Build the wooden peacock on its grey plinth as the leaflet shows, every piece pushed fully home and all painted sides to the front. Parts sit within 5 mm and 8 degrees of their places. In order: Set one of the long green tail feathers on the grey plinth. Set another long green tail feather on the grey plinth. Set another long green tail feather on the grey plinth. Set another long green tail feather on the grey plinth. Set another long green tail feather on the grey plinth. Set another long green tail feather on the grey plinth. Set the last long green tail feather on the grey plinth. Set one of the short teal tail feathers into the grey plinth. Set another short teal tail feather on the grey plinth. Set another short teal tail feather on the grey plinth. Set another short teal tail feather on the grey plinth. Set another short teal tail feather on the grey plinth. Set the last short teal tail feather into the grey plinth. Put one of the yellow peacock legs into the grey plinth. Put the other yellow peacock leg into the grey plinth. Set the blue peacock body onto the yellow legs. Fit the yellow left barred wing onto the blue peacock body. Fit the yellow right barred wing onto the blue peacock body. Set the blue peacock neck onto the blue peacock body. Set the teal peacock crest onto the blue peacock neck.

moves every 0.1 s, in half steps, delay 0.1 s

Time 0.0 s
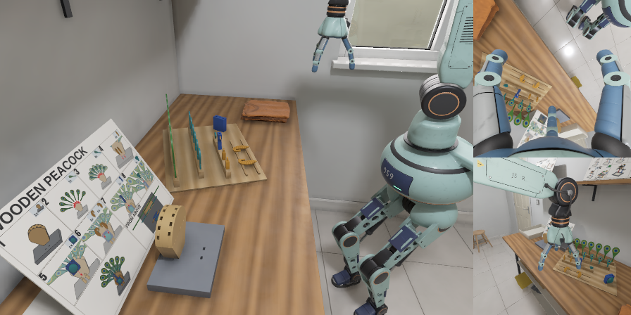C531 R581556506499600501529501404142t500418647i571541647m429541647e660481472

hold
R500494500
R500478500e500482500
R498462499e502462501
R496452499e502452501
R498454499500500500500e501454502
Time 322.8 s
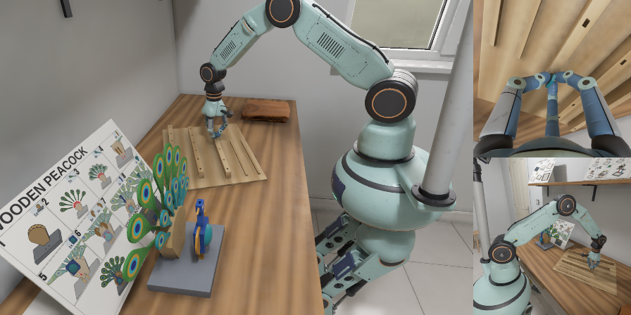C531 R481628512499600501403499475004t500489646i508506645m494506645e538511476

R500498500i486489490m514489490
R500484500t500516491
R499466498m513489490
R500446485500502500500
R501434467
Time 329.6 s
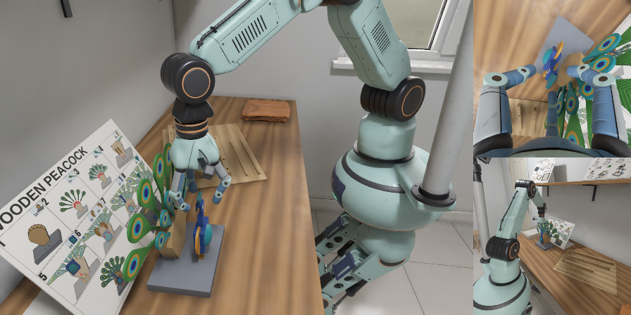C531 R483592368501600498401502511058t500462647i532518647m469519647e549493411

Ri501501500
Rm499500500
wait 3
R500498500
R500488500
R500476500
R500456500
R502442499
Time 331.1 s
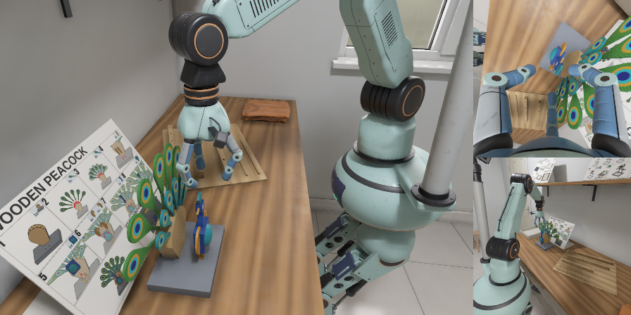C531 R492574367501600498401501511059t500462646i532519647m467519647e561483415

R576470491
R554478493
R533486495
R513494498
hold
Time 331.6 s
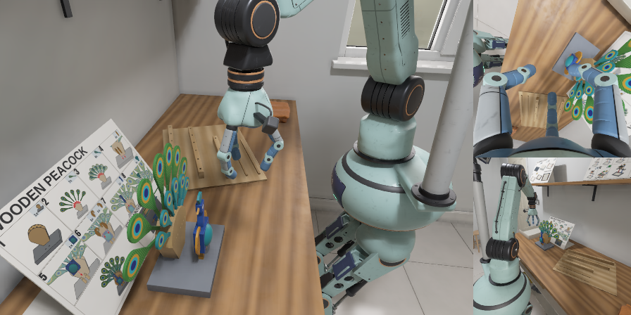C531 R507568365501600498401501511059t500462646i532519647m467519647e570477418

hold
hold
hold
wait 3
R502500501
hold
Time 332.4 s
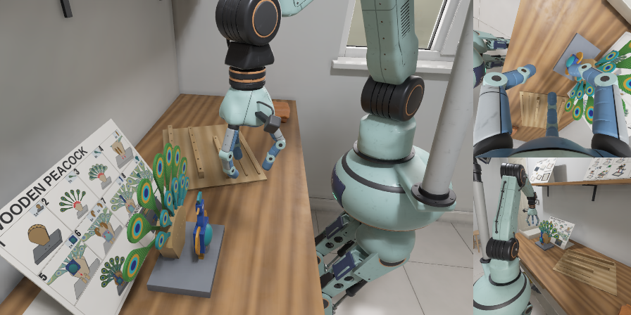C531 R508568365501600498401502511059t500462646i532519647m467519647e570477418

R500500500
hold
hold
hold
hold
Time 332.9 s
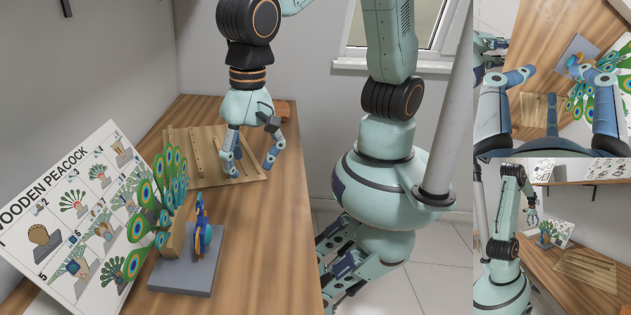C531 R508568365501600498401502511059t500462646i532519647m467519647e570477418

done
